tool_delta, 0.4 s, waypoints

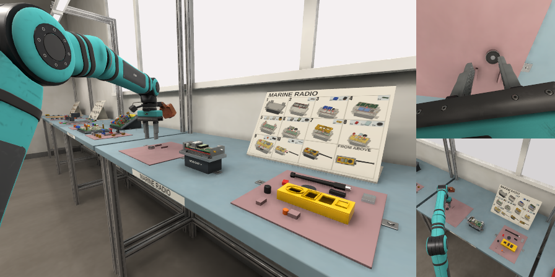R -268 153 886, 0 100 0, -92 1 40, 43. Camera 216, 0 18 98, 100 1 0

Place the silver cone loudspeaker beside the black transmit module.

R495514547500500503500
